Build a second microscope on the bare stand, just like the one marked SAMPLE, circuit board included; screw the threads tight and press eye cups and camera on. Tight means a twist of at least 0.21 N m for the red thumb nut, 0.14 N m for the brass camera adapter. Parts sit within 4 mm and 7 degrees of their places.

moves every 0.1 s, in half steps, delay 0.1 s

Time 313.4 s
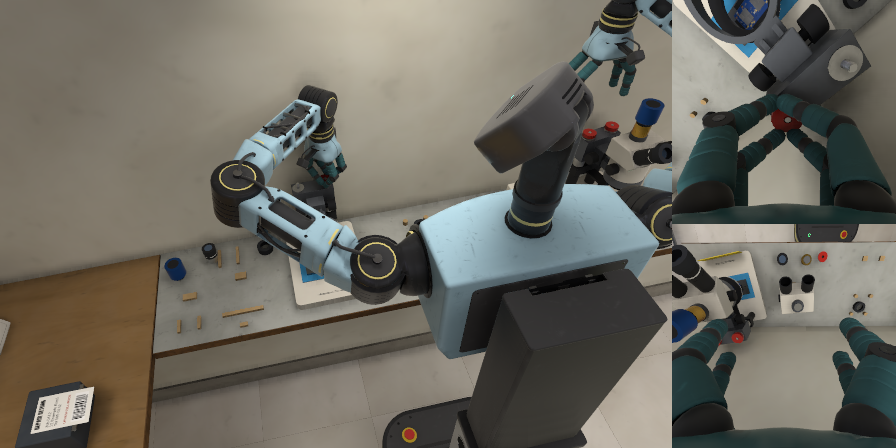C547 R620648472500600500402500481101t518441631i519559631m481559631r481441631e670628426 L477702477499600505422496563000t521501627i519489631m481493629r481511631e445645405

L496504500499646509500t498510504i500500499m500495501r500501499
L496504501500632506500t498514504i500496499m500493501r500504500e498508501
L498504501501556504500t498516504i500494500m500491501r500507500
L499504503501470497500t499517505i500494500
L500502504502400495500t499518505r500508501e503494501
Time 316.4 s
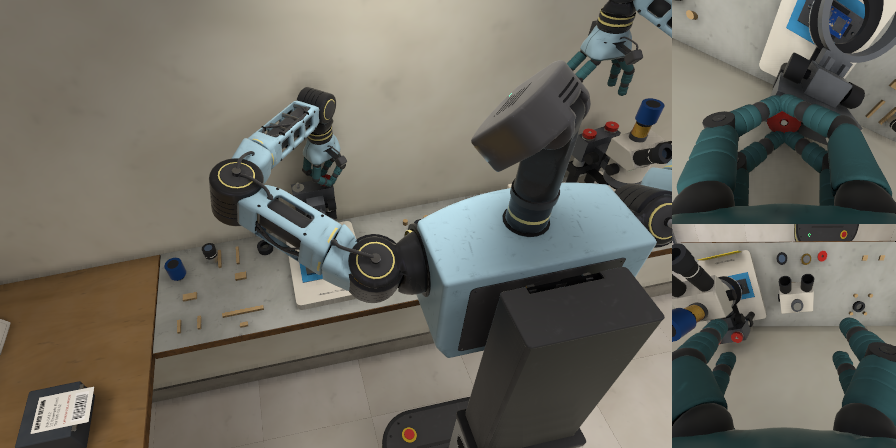C547 R620648472500600499402500481101t518441631i519559631m481559631r481441631e670628426 L476703478499600506414502450000t520503627i519493628m481495629r481506629e445644404

L502496495499644509500t498498499i500511495m500510495r500490495
L502498495499644509500t498499500i500508498m500506497r500493497e501504504
L500498496499646509500t498501501i500505499m500504498r500495498
L500498496499646509500t498502501i500503500m500502499r500497499
L500498496499646509500t499502501i500501500m500501500r500498500e501504502
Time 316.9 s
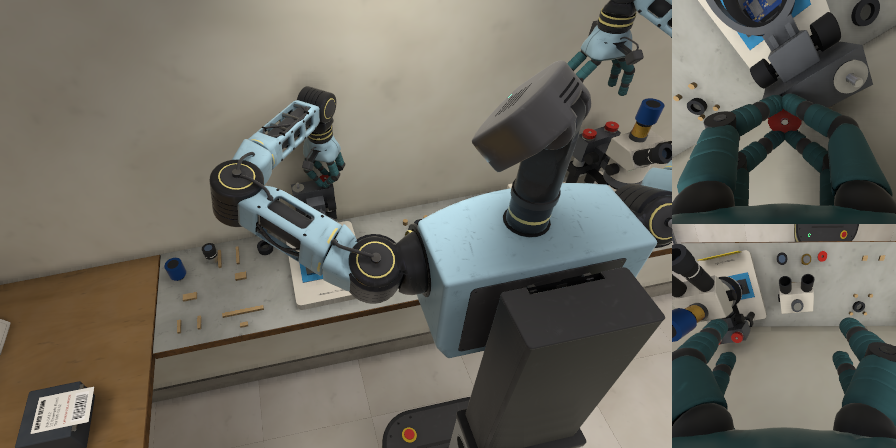C547 R620648472500600499402500481101t518441631i519559631m481559631r481441631e670628426 L477702477499600505411497546000t520505629i519493629m481494630r481508630e445645405

L500500496501646508500t499502501m500500499
L500500496501646508500t499504501i500498500m500497500r500501500
L499500496500630506500t499508501i500493501m500492501r500505500e501502502
L499500498500554504500t499511501i500490501m500489501r500509500
L499500498502468499500t499510501i500491501m500489501
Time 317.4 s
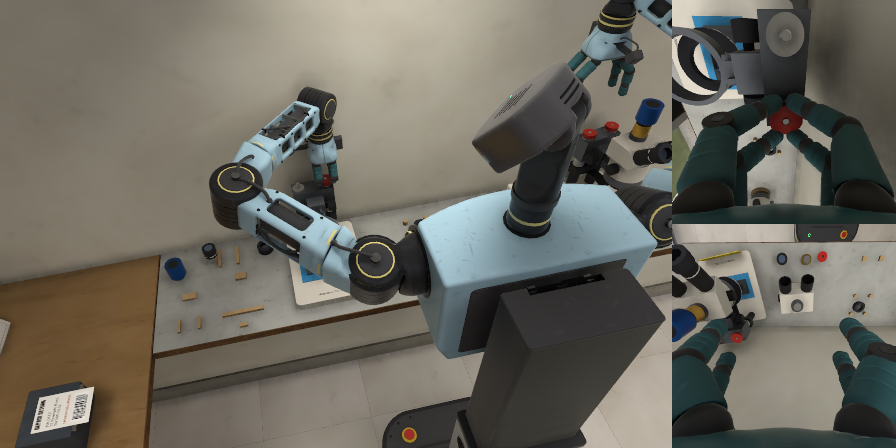C547 R620648472500600499402500481101t518441631i519559631m481559631r481441631e670628426 L477702477499600506482494598003t520509630i519491630m481492629r481510630e444646404

L501500497502398495500t499507501i500494501m500491501r500507501
L501498497502366493500t499503501m500496501r500503501e503494503
L499498498501356491500t499500500i500499500m500499500r500501500
L499498498501356491500t500499500m500501500
L501498497501356491500e503492501
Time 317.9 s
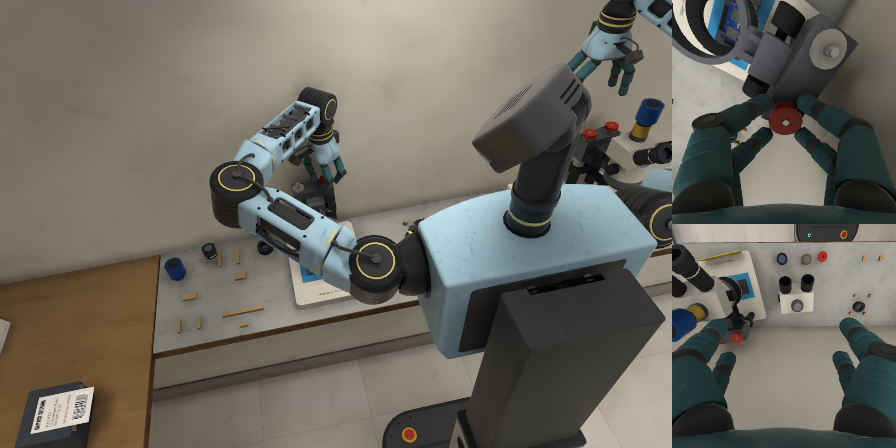C547 R620648472500600499402500481101t518441631i519559631m481559631r481441631e670628426 L477702477499600506428495569022t518519631i519482631m481481631r481519631e445645404

L501500497501356491500
L501498497502354493500
L499500498502354493500
L499498498502356493500e503492501
L499500498503356490500
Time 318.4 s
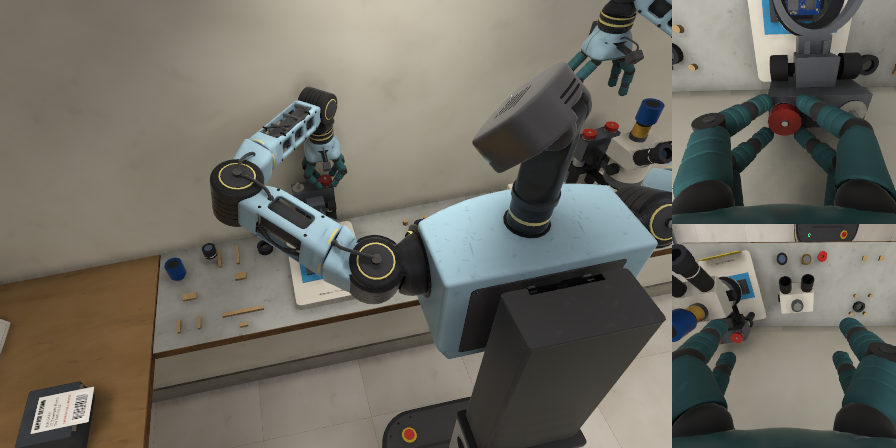C547 R620648472500600500402500481101t518441631i519559631m481559631r481441631e670628426 L477702477499600505403500475021t519518631i519482631m481482631r481518631e445645405

L499498498503356490500
L501500497503354490500e503494501
L501498497501354491500
L501498497501356491500t500495500i500505500m500505500r500496500e505488502
L499498498501356491500
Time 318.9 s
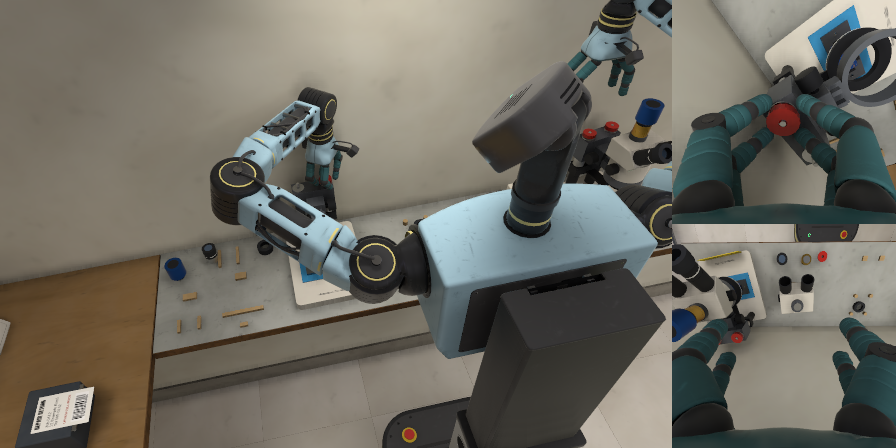C547 R620648472500600499402500481101t518441631i519559631m481559631r481441631e670628426 L477703477499600506471505404021t519518631i519482631m481482631r481518631e445643404

L499500498502364493500t500495500r500496500
L499500496502400495500t500496500i500505500m500499500r500496500
L500498496501444497500t500497500m500499500r500496500
Lt500493497i500510496m500512496r500490496
Lt500485492i500523487m500526487r500478488
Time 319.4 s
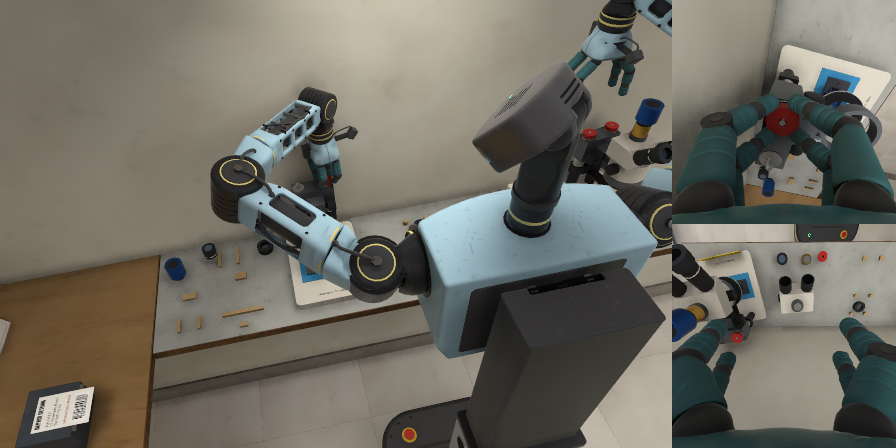C547 R620648472500600499402500481101t518441631i519559631m481559631r481441631e670628426 L477702477499600506542506410007t519511631i519488631m481484631r481513631e445642404

Lt500481489i500530481m500532481r500471482
Lt500490494i500518490m500522488r500479488
L500496496t499490495i500518490m500521489r500481490
L500496496500506500500t499489495i500519489m500522488r500480489
L500494496499544503500i500520488e503496503
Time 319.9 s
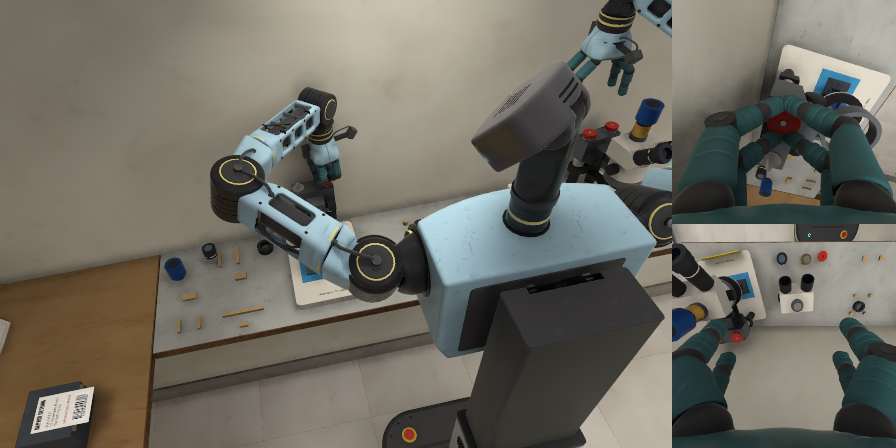C547 R620648472500600499402500481101t518441631i519559631m481559631r481441631e670628426 L477703477499600506543506410000t520505628i519494628m481492629r481507628e445642404

L500494496500588504500i500520489
L500494496498624507500t499491496i500518491m500519490r500482491
L500494496498638507500t499493497i500515493m500516492r500485493e501504502
L500494496498644507500t499495498i500512494m500513494r500488495
L500496496499646509500t499498499i500509496m500509496r500491496
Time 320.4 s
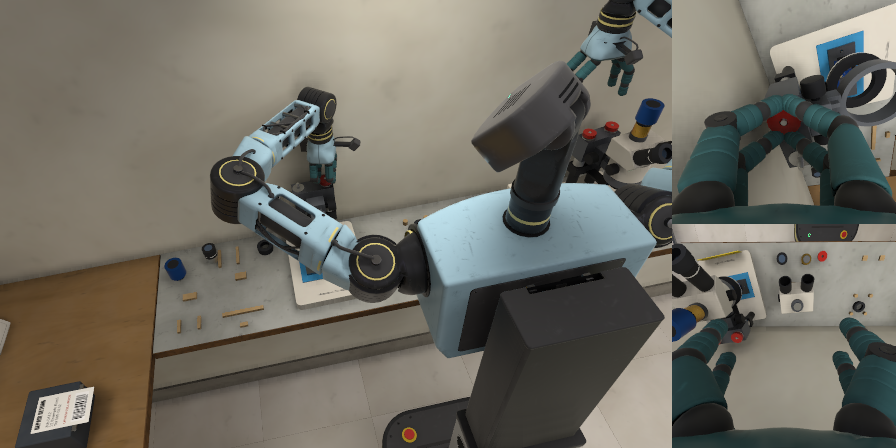C547 R620648472500600499402500481101t518441631i519559631m481559631r481441631e670628426 L476703477499600505479505402000t520504628i519493629m481493630r481508629e445643404

L500496496499646509500t499500500i500506498m500506497r500494498e501504504
L500496496499646509500t499501501i500504499m500504498r500496499
L500496496499646509500t499502501i500502500m500503499r500497499
L500496496499646509500t499502501i500502500m500502499r500498499e502504506
L500498496499646509500t499503501i500501500m500501499r500498499
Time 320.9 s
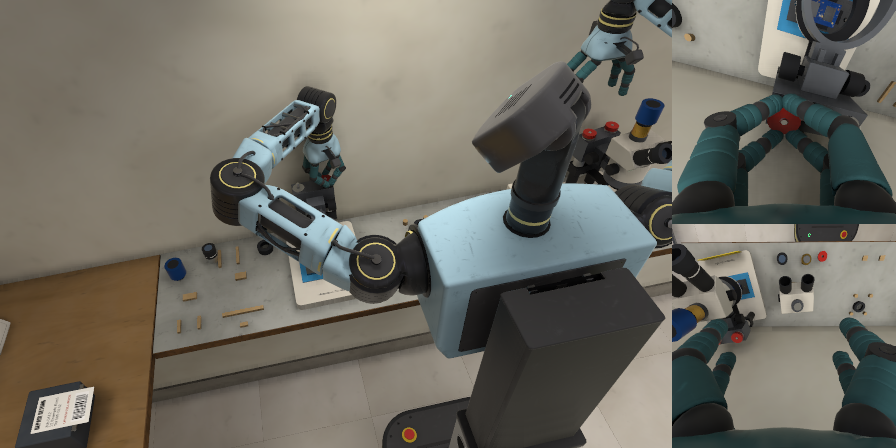C547 R620648472500600499402500481101t518441631i519559631m481559631r481441631e670628426 L477702477499600505406501467000t520506629i519492630m481492630r481510631e445644404

L500498496499646509500i500501500r500499499
L500498496499646509500i500501500m500499500e501504504
L500498496498646507500t499502501i500500501
L500498496498646507500r500498500
L500498496500642506500t499502501e498508501
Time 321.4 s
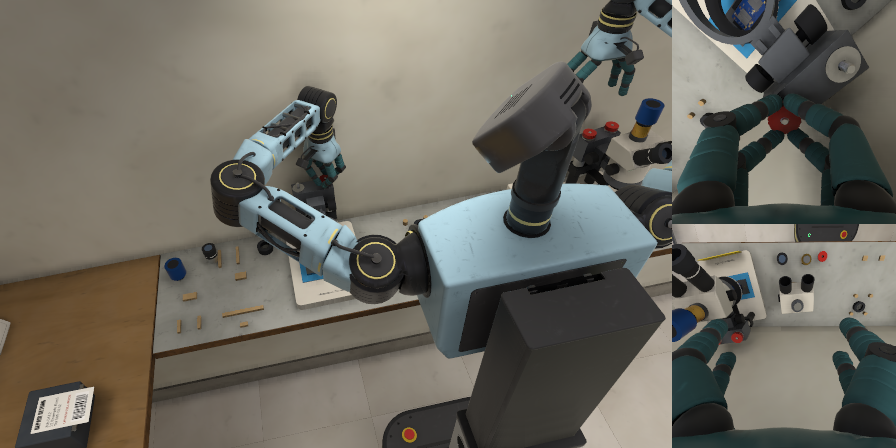C547 R620648472500600499402500481101t518441631i519559631m481559631r481441631e670628426 L477702477499600505422496562000t520507630i519490631m481493630r481511631e445645405

L499498496500616506500t499505501i500499500m500495501r500501500
L499498496501588504500t499509501i500495499m500491501r500504499
L499498496501564504500t499511502i500493500m500488502r500506500
L499498496501554502500t499511502i500493500m500487502
L499500496499550503500t499507501i500495500m500488502
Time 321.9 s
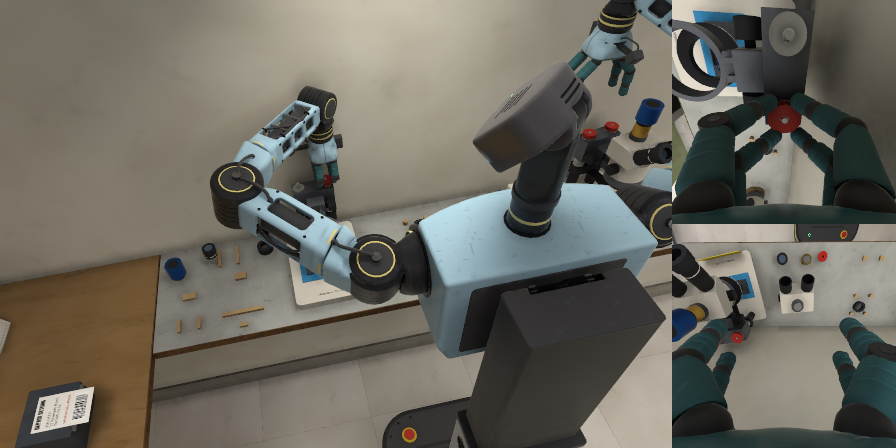C547 R620648472500600499402500481101t518441631i519559631m481559631r481441631e670628426 L477702477499600505481495598015t519515631i519485631m481487630r481516631e444646405

L499500498499540503500t499502500i500498500m500495501e503496503
L500500500500492500500m500499500
L502498499501436497500m500501500
L501498497502392495500t500499500
L500498496502372493500e503492501
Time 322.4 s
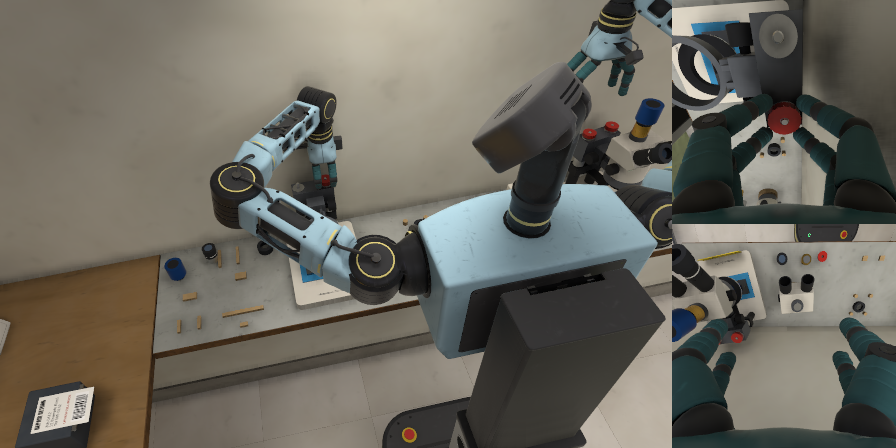C547 R620648472500600499402500481101t518441631i519559631m481559631r481441631e670628426 L477702477499600505481495598021t518519631i519482631m481481631r481517631e445646405

L499500496502366493500
L499500498502366493500
L501498497502366493500
L501498497502366493500e503492503
L501498497502364493500
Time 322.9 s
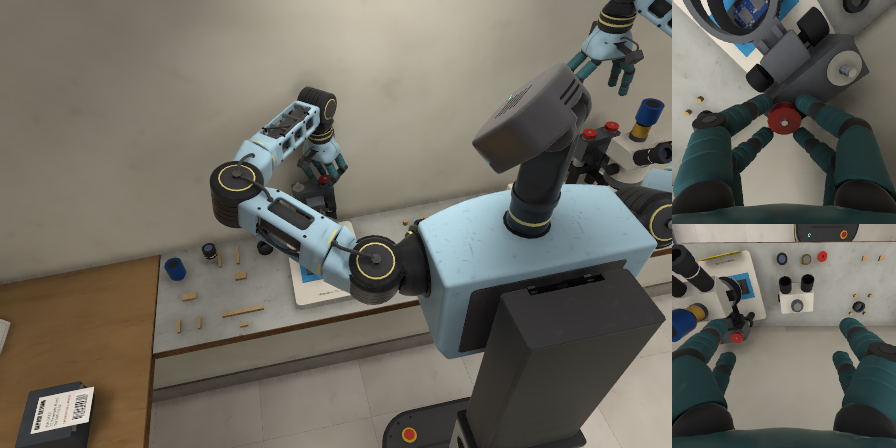C547 R620648472500600500402500481101t518441631i519559631m481559631r481441631e670628426 L477702477499600506410496543021t518518631i519482631m481482631r481517631e445645405

L499498498502364493500t500494500i500505500m500506500r500495500
L499500498502366493500e503494503
L499500498502372493500t500494500i500505500m500506500r500495500
L501500497502408493500t500496498i500505498m500505498r500495498
L501498497500448496500t500489495i500516493m500517492r500484493
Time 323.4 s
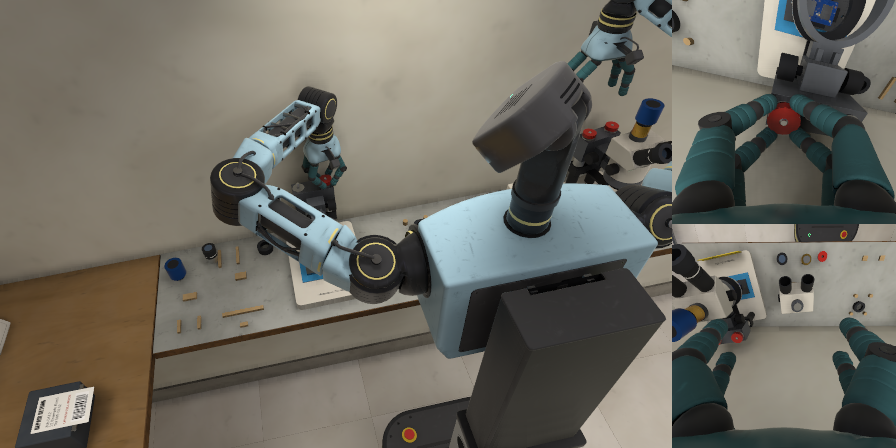C547 R620648472500600500402500481101t518441631i519559631m481559631r481441631e670628426 L477702477498600505412501453010t518512632i519487631m481486632r481513631e445644405

Lt500482491i500526486m500528485r500474486
hold
L500496496t500488494i500519490m500520489r500480489
Lt499491496i500514493m500515492r500485492
L500496496501508502500
L500496496501522502500i500515492m500516492r500484492
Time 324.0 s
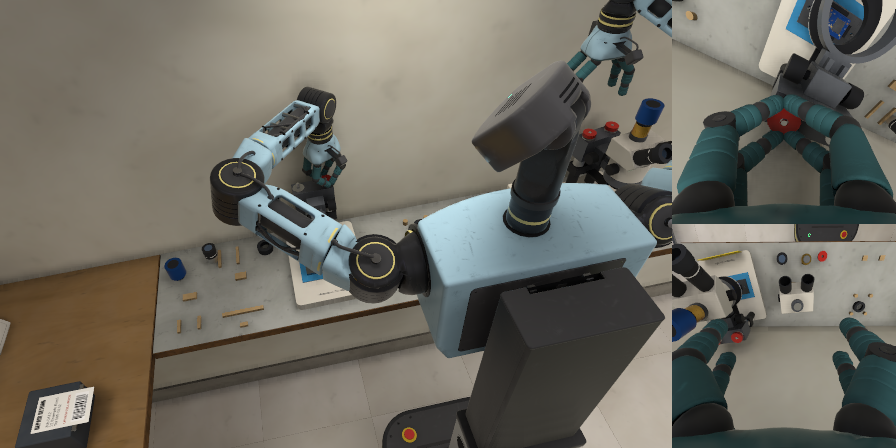C547 R620648472500600499402500481101t518441631i519559631m481559631r481441631e670628426 L477703477499600505419502441000t519506629i519493629m481492629r481507629e445644405

L500496496501536504500t499492496i500514493m500515493r500485492
L500496496501546502500t499493497i500513494m500513494r500486493
L500496496499548503500t499495498i500512495m500511495r500488494e503496501
L500496494499550503500t499496499i500510496m500509496r500489495
L500496494500544504500t499498499i500509496m500506497r500491496
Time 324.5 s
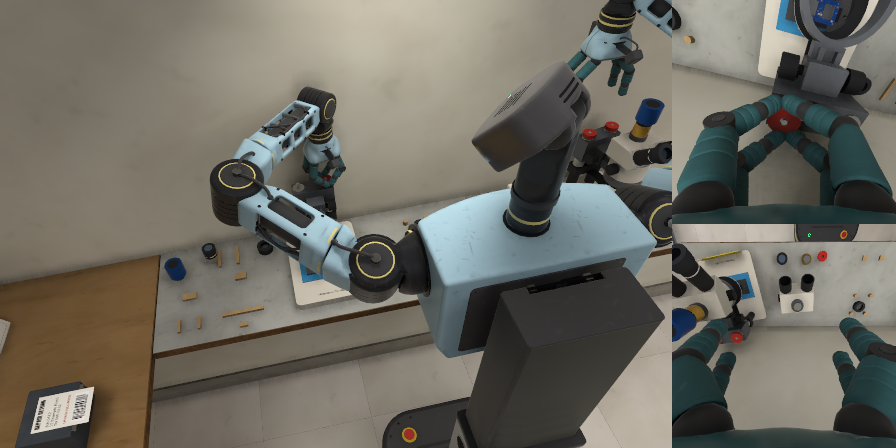C547 R620648472500600499402500481101t518441631i519559631m481559631r481441631e670628426 L477703478499600505409501460000t520505628i519491630m481495629r481508630e445645405

L500496494501536502500t499499500i500506498m500503499r500494498
L500496494501526502500t498501501i500504499m500501500r500496499
L500496494501522502500t498502501i500503499m500499500r500497499
L500498494501520502500i500503499m500498500r500498499
L502498493501518502500t498503501i500502500m500497501r500499500
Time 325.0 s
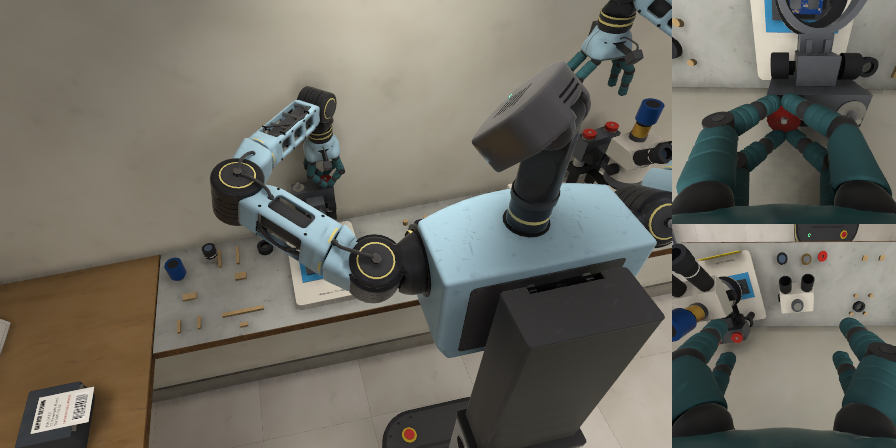C547 R620648472500600499402500481101t518441631i519559631m481559631r481441631e670628426 L476702478499600505402500481000t520505629i519489631m481495629r481509630e445644404

L502498493501518502500
L500498494501518502500i500501499m500496501
L500498494500520500500t498503501i500501499r500499499
L500498494500520500500t498504501m500495501
L500498496500498500500i500501500
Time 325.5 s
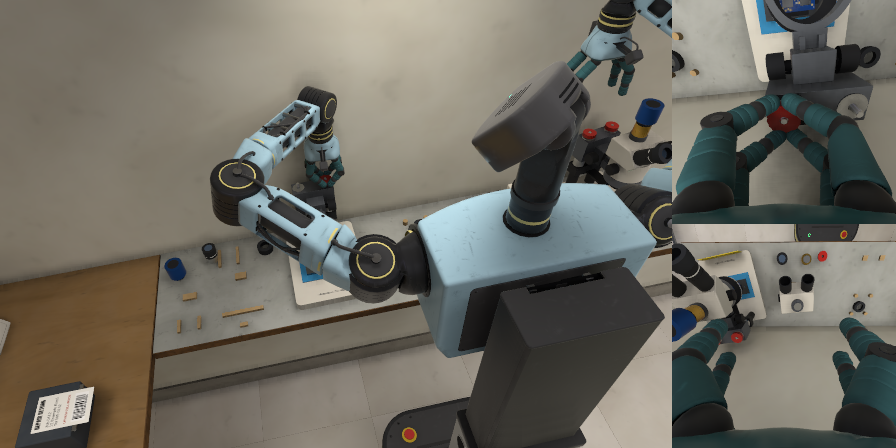C547 R620648472500600499402500481101t518441631i519559631m481559631r481441631e670628426 L476703478499600505400499493001t520505629i519489630m481495629r481510631e445645404

hold
Lm500495502
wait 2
Lr500500501
Lt499504501i500499500m500495501r500501500
Lt499508502i500496501m500491502r500505501
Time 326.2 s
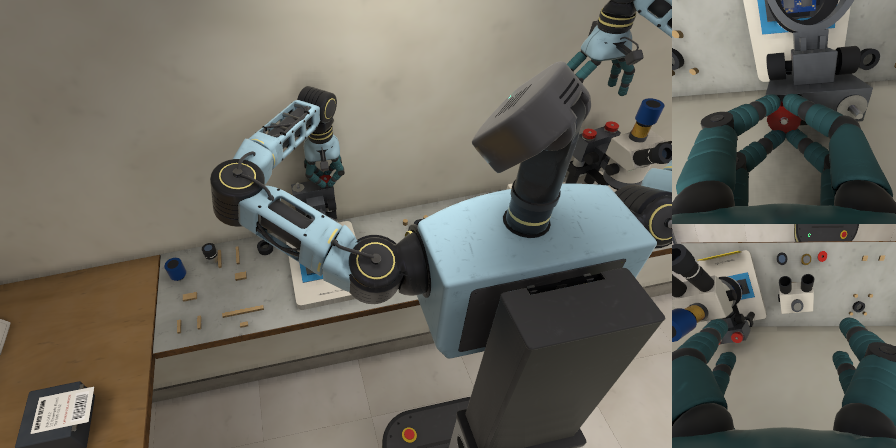C547 R620648472500600499402500481101t518441631i519559631m481559631r481441631e670628426 L476702478499600505401499490002t520507629i519489631m481494629r481510630e445645405

Lt499510502i500494501m500488502r500507501
Lt499510501i500494500m500488502r500507500
Lt499507500i500495500m500489501
Lt499503500m500492501
Lt499500500i500499500m500498500r500501500
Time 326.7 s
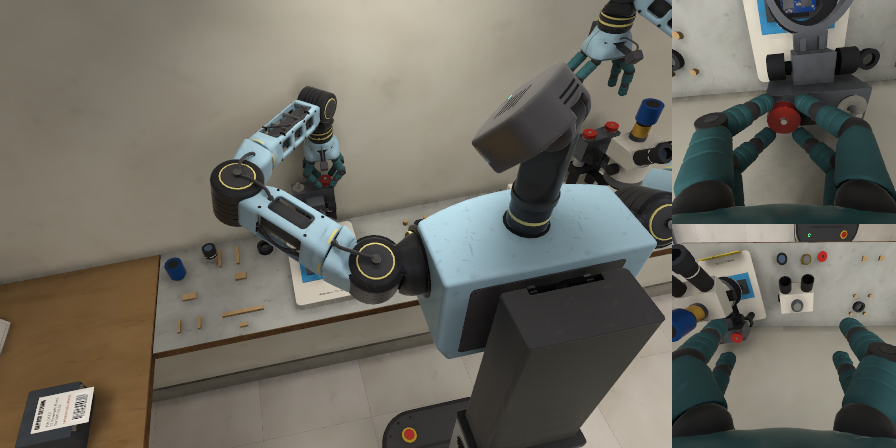C547 R620648472500600500402500481101t518441631i519559631m481559631r481441631e670628426 L477702477499600505400499491020t519518631i519483631m481483631r481517631e445645405

Lt500499500m500501500
hold
hold
Lm500501500
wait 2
L499490498
L501478497
